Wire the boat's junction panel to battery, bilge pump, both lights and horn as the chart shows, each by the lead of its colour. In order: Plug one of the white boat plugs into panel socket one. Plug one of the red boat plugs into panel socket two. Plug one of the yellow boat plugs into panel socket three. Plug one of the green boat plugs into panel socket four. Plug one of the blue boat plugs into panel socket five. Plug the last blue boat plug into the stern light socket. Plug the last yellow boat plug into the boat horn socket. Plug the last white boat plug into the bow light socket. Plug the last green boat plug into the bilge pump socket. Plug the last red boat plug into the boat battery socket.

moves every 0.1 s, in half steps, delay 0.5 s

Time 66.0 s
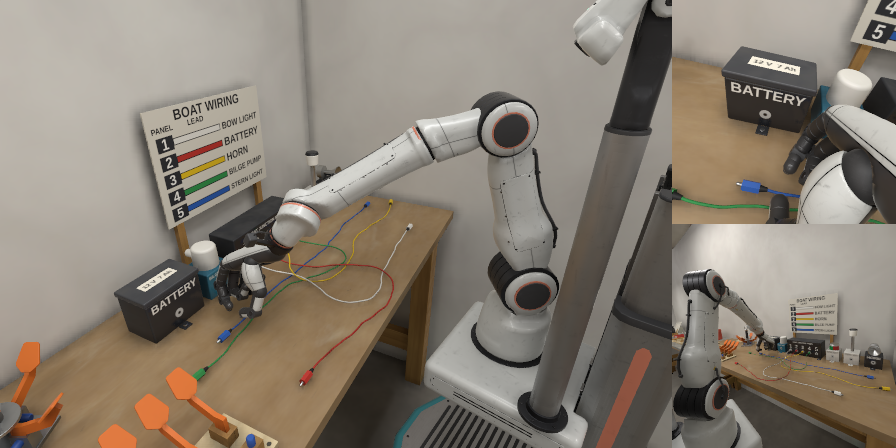C527 R442649434483593466422509562016t524541655i524593657m509562605r486557594l469556585e576545438

hold
hold
hold
R492500486500498500500
R482502474
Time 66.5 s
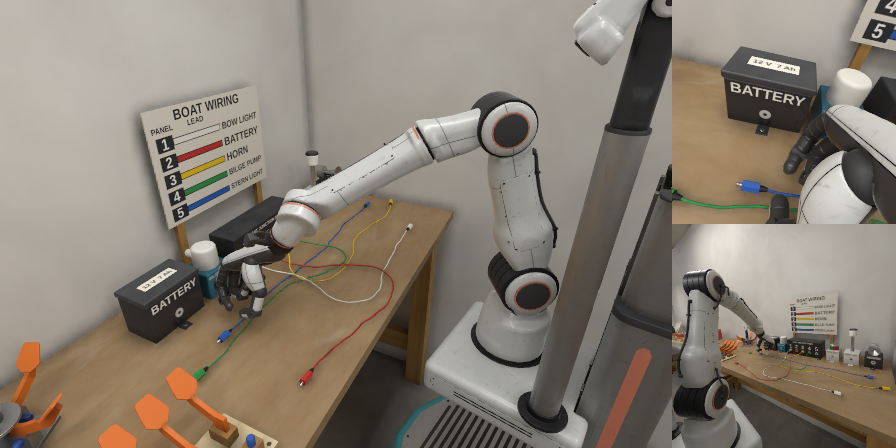C527 R442650435483592466422509562016t524541655i524593657m509562605r486557594l469556585e576545438

R476506466
R474512465
R485528477
R495540490t500506500i500497500
R503538499t500508500i501495500
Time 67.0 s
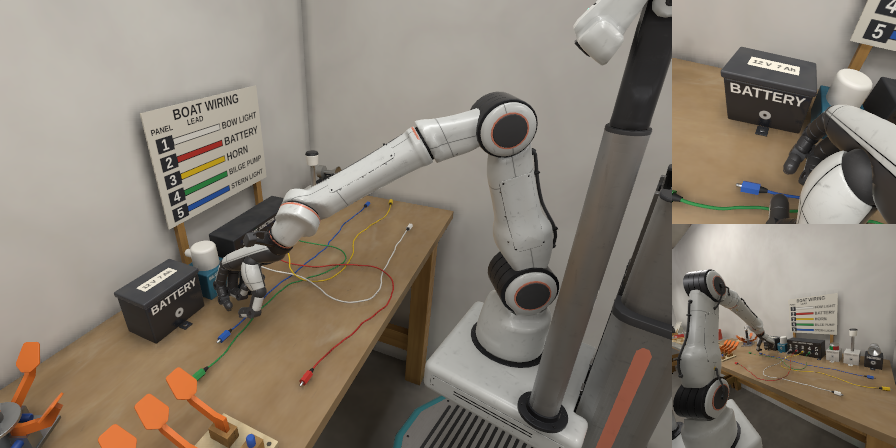C527 R441650434483592465422509561016t524541655i524593657m509562605r486557594l469556585e575545438

R502526501t500506500i501495500
R501510503i501494500
Ri500495500
R504498501t500501500i500495500
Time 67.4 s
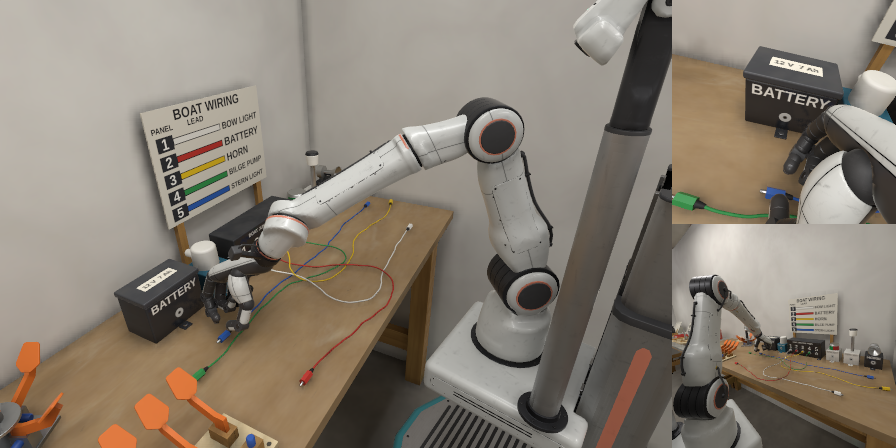C527 R436653427484593466421509561016t524541655i524593657m509562605r486557594l470556585e569548436

Rt500502500i501495500
Rt500504500i501494500
Rt500504500i501494500
Rt500502498i500498498
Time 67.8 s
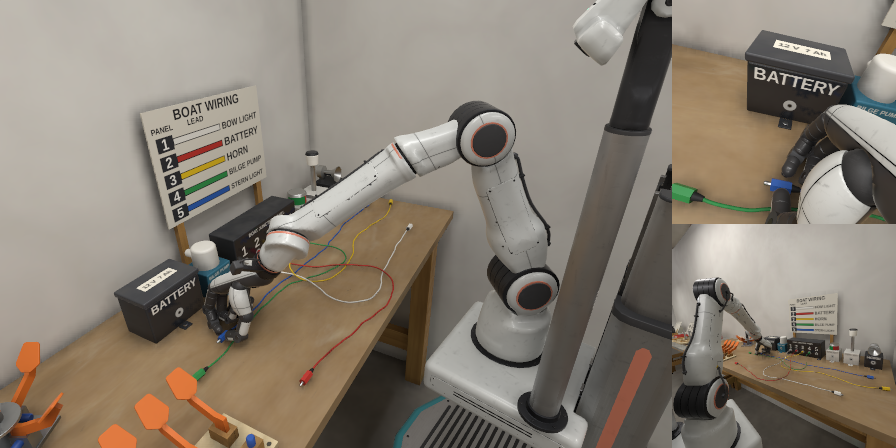C527 R436660427484592465421509561005t524548655i525587657m509562605r486557594l469556585e566549436

Rt501506496i501495496m500500496r500500497l501500497
Rt501509494i501492494m500499495r500500496
Rt501509496i501492496m500500495r500500496l501501496
Rt501510496i502491496m500500495r500500496l501501496
